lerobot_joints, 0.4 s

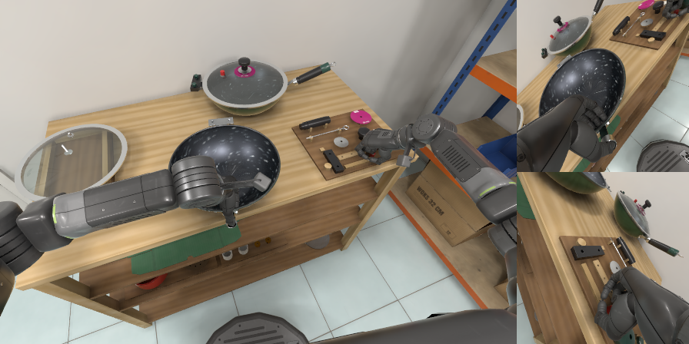R joints 32 50 -29 63 82 -53 -57, 527 -450 13, 9 -10 -99, 76 65 0, 0, tips 18 36 106, 19 54 108, 6 45 65, -10 42 58, -22 41 52. L joints 60 25 -81 115 40 -86 78, 368 -5 91, -22 -7 -97, -96 17 21, 34, tips 15 -22 124, 21 -73 125, 3 -69 125, -12 -68 121, -28 -70 109. Torso joints 386. Base. Head -10 52. Camera 65 -15 631, 60 -11 -79, -17 -98 0
{"right_j1.pos": 32.5, "right_j2.pos": 50.4, "right_j3.pos": -29.4, "right_j4.pos": 63.2, "right_j5.pos": 81.8, "right_j6.pos": -53.5, "right_j7.pos": -56.7, "right_grip.pos": 0, "right_thumb_x.pos": 17.6, "right_thumb_y.pos": 35.6, "right_thumb_z.pos": 105.9, "right_index_x.pos": 19.3, "right_index_y.pos": 54.4, "right_index_z.pos": 107.6, "right_middle_x.pos": 6.4, "right_middle_y.pos": 44.6, "right_middle_z.pos": 64.8, "right_ring_x.pos": -10.4, "right_ring_y.pos": 41.8, "right_ring_z.pos": 57.7, "right_little_x.pos": -21.7, "right_little_y.pos": 41.5, "right_little_z.pos": 52.5, "left_j1.pos": 59.6, "left_j2.pos": 24.7, "left_j3.pos": -81.4, "left_j4.pos": 114.8, "left_j5.pos": 39.9, "left_j6.pos": -85.7, "left_j7.pos": 78.2, "left_grip.pos": 36, "left_thumb_x.pos": 15.0, "left_thumb_y.pos": -21.7, "left_thumb_z.pos": 123.9, "left_index_x.pos": 21.0, "left_index_y.pos": -73.1, "left_index_z.pos": 124.7, "left_middle_x.pos": 3.0, "left_middle_y.pos": -68.8, "left_middle_z.pos": 125.1, "left_ring_x.pos": -12.3, "left_ring_y.pos": -68.0, "left_ring_z.pos": 121.3, "left_little_x.pos": -27.6, "left_little_y.pos": -70.0, "left_little_z.pos": 109.2, "t1.pos": 385.7, "forward.pos": 0.0, "left.pos": 0.0, "turn_left.pos": 0.0, "pan.pos": -9.9, "tilt.pos": 52.1}

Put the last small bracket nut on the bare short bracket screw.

{"right_j1.pos": 32.8, "right_j2.pos": 50.9, "right_j3.pos": -29.3, "right_j4.pos": 63.9, "right_j5.pos": 81.7, "right_j6.pos": -54.1, "right_j7.pos": -55.9, "right_grip.pos": 0, "right_thumb_x.pos": 17.6, "right_thumb_y.pos": 38.6, "right_thumb_z.pos": 104.9, "right_index_x.pos": 19.8, "right_index_y.pos": 51.1, "right_index_z.pos": 105.8, "right_middle_x.pos": 6.4, "right_middle_y.pos": 44.7, "right_middle_z.pos": 64.8, "right_ring_x.pos": -10.6, "right_ring_y.pos": 42.0, "right_ring_z.pos": 57.5, "right_little_x.pos": -21.1, "right_little_y.pos": 40.6, "right_little_z.pos": 53.0, "left_j1.pos": 59.4, "left_j2.pos": 24.7, "left_j3.pos": -81.5, "left_j4.pos": 114.4, "left_j5.pos": 40.2, "left_j6.pos": -85.6, "left_j7.pos": 78.1, "left_grip.pos": 20, "left_thumb_x.pos": 15.9, "left_thumb_y.pos": -28.7, "left_thumb_z.pos": 122.9, "left_index_x.pos": 21.0, "left_index_y.pos": -70.7, "left_index_z.pos": 124.5, "left_middle_x.pos": 3.0, "left_middle_y.pos": -66.0, "left_middle_z.pos": 124.1, "left_ring_x.pos": -12.2, "left_ring_y.pos": -66.9, "left_ring_z.pos": 121.2, "left_little_x.pos": -27.5, "left_little_y.pos": -69.8, "left_little_z.pos": 109.2, "t1.pos": 385.5, "forward.pos": 0.0, "left.pos": 0.1, "turn_left.pos": 0.0, "pan.pos": -10.0, "tilt.pos": 52.1}
